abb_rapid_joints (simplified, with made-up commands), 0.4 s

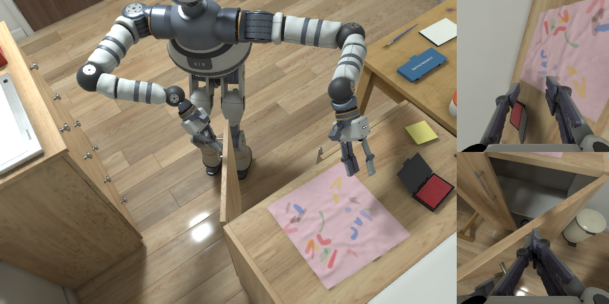R joints 108 17 72 118 47 44 58, 364 116 797, 31 61 -73, 89 -45 0, 0. L joints 150 90 56 101 59 66 -17, 461 574 936, 62 38 -69, -29 -70 -65, 48. Torso joints 410. Camera 1015 395 1866, -50 -19 -84, -20 97 -10
T_ROB_R: MoveAbsJ [108.3,17.3,72.2,117.6,46.9,44.0,57.7], v10, fine, tool0;
T_ROB_R: g_MoveTo 0.0;
T_ROB_L: MoveAbsJ [150.2,90.4,56.5,101.5,59.4,66.3,-16.9], v10, fine, tool0;
T_ROB_L: g_MoveTo 48.4;
Set_torso [410.0];

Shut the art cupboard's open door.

T_ROB_R: MoveAbsJ [97.4,2.2,77.6,103.8,28.5,47.6,67.6], v300, fine, tool0;
T_ROB_L: MoveAbsJ [148.7,103.8,76.9,116.5,68.9,82.2,-16.2], v300, fine, tool0;
T_ROB_L: g_MoveTo 59.8;
Set_torso [408.1];
